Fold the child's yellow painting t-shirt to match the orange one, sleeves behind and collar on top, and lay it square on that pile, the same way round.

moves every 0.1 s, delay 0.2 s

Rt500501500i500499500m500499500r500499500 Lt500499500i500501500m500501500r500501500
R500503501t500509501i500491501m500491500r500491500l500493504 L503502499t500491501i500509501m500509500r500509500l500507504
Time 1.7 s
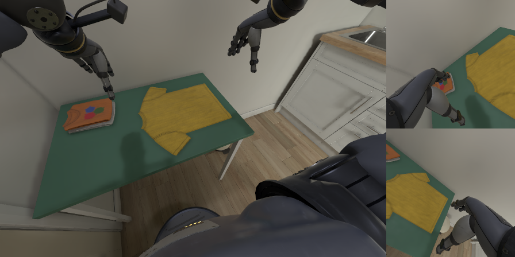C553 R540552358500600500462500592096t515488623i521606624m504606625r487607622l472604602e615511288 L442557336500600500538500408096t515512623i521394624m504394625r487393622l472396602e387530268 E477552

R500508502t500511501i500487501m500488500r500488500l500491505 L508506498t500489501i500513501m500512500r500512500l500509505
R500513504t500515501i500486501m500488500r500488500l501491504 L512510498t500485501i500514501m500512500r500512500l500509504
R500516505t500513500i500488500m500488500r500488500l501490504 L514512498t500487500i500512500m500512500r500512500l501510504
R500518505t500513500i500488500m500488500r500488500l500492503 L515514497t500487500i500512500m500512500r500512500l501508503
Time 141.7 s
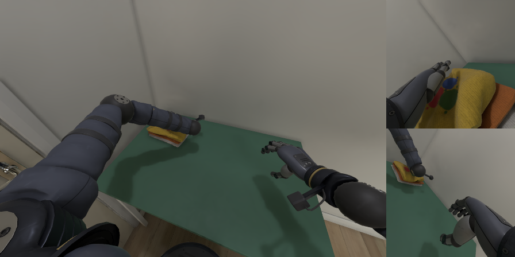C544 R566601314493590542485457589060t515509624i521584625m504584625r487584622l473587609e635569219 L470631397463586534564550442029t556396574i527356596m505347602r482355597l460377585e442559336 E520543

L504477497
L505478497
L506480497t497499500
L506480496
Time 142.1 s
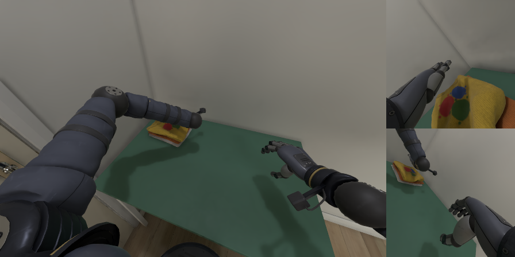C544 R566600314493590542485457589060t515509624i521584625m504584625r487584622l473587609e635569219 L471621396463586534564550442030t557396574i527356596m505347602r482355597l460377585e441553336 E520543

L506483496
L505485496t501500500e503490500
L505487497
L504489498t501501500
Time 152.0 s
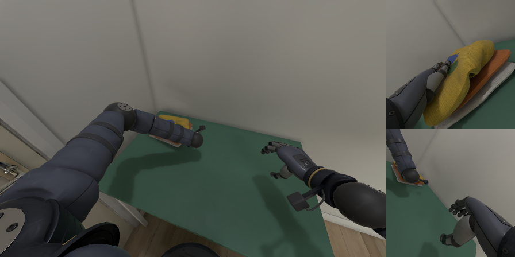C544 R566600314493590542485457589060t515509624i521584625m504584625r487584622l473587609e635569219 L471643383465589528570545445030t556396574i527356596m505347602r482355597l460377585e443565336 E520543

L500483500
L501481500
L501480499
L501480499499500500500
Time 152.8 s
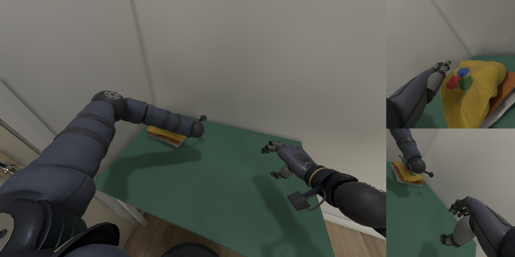C544 R566600314493590542485457589060t515509624i521584625m504584625r487584622l473587609e635569219 L472627382467590527570543443029t555396575i527356596m505347602r482355597l460377585e438555336 E520543

L511477494497500497500
L512477493497500496500
L512477492497501496500e502482499
L513478492497501497500e504475498
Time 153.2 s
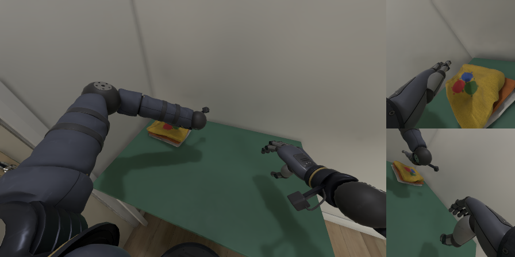C544 R566600314493590542485457589060t515509624i521584625m504584625r487584622l473587609e635569219 L476616380471593523572537441029t555396575i527356596m505347602r482355597l460377585e437549336 E520543

L513478492497501497500e508476498
L513479493497501496500e505477497
L511479494496502495500e501479496
L510480494496502495500
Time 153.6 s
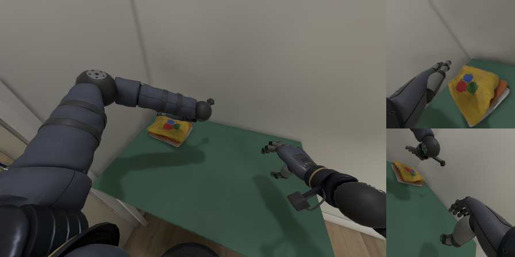C544 R566601314493590542485457589060t515509624i521584625m504584625r487584622l473587609e635569219 L482607376477595519573530438029t555396575i527356596m505347602r482355597l460377585e439539335 E520543

L511481494496502496500e500485496
L511483494496502496500e503483496
L511483494496502496500e501485496
L510485494496502496500e500490497
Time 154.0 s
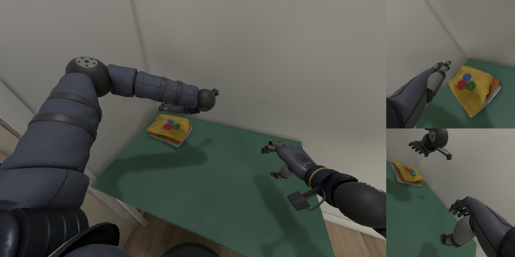C544 R566600314493590542485457589060t515509624i521584625m504584625r487584622l473587609e635569219 L487599373484598514572521435029t555396575i527356596m505347602r482355597l460377585e439532333 E520543

L509486495497501496500
L508488496497501497500
L508489496497501497500
L507490496498501497500e501492497
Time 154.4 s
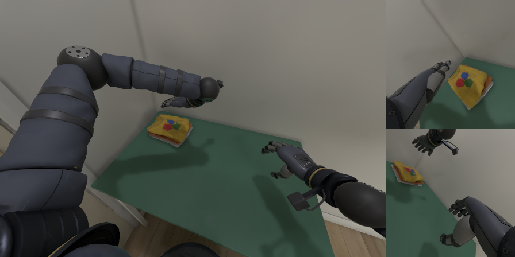C544 R566601314493590542485457589060t515509624i521584625m504584625r487584622l473587609e635569219 L492592370490599509572514432029t555396575i527356596m505347602r482355597l460377585e439529332 E520543

L506491497498501498500e501489496
hold
L501498499
hold
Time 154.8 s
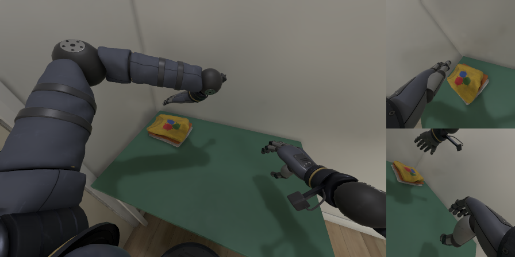C544 R566600314493590542485457589060t515509624i521584625m504584625r487584622l473587609e635569219 L495588369493600506571509430029t555396575i527356596m505347602r482355597l460377585e439525331 E520543

hold
L502499497500501500500
L504498493500503500500
L505497490501504500500
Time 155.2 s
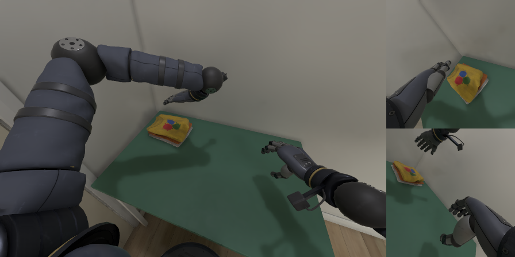C544 R566600314493590542485457589060t515509624i521584625m504584625r487584622l473587609e635569219 L495588368493600505571509430029t555396575i527356596m505347602r482355597l460377585e440525331 E520543

L506496489500504499500
L507495488500504499500e503490496
L508495487500505500500e506484494
L509495485500505500500e506487495
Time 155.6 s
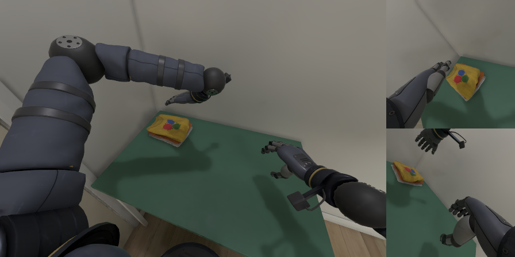C544 R566600314493590542485457589060t515509624i521584625m504584625r487584622l473587609e635569219 L498587363494600506567509426029t555396575i527356596m505347602r482355597l460377585e440523330 E520543

L509495484500505500500e504492497
L510494483500506500500
L510494483500507500500
L510494483500506500500
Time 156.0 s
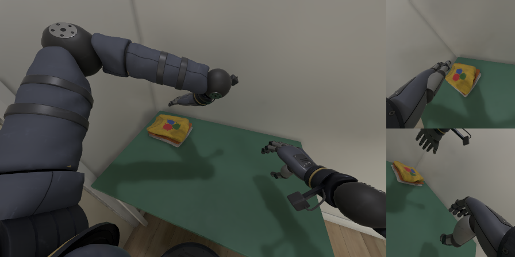C544 R566601314493590542485457589060t515509624i521584625m504584625r487584622l473587609e635569219 L502584357495600507560509421029t555396575i527356596m505347602r482355597l460377585e442519328 E520543

L510494483500506500500
L510494483500506500500
L510494484500506500500
L509494485499505500500e506487493
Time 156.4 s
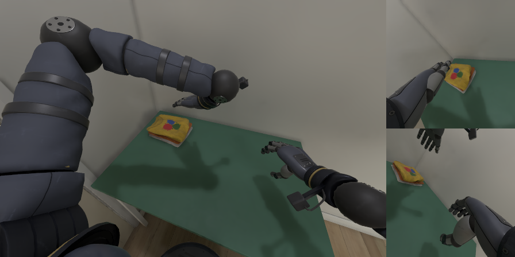C544 R566601314493590542485457589060t515509624i521584625m504584625r487584622l473587609e635569219 L506582349495600508552509415029t555396575i527356596m505347602r482355597l460377585e444516327 E520543

L508495486499505500500e507481489
L508495487500505500500e505486492
L507496488500504499500e504494496
L505497490500503499500
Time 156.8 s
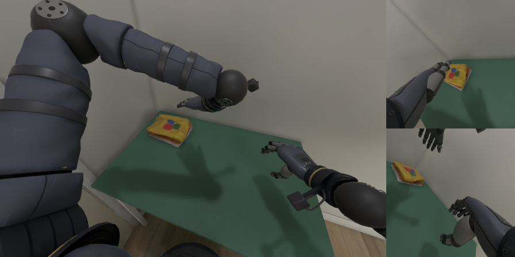C544 R566600314493590542485457589060t515509624i521584625m504584625r487584622l473587609e635569219 L510579343496600508545509411029t555396575i527356596m505347602r482355597l460377585e447510324 E520543

L504498493500503500500
L503498496
hold
hold
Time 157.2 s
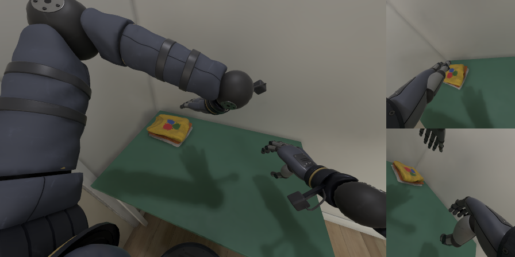C544 R566600314493590542485457589060t515509624i521584625m504584625r487584622l473587609e635569219 L512578339497600508542509410029t555396575i527356596m505347602r482355597l460377585e448509323 E520543

hold
hold
hold
hold
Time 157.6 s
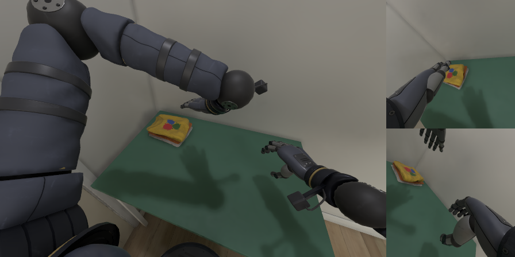C544 R566600314493590542485457589060t515509624i521584625m504584625r487584622l473587609e635569219 L512578339497600508542509410029t555396575i527356596m505347602r482355597l460377585e448509323 E520543

hold
hold
hold
hold
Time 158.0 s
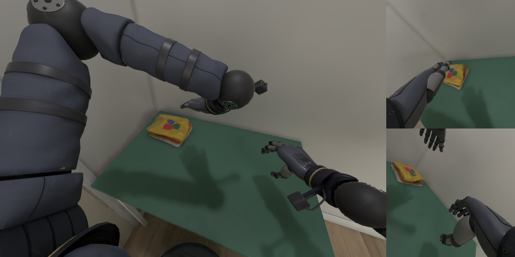C544 R566600314493590542485457589060t515509624i521584625m504584625r487584622l473587609e635569219 L512578339497600508542509410029t555396575i527356596m505347602r482355597l460377585e448509323 E520543

done
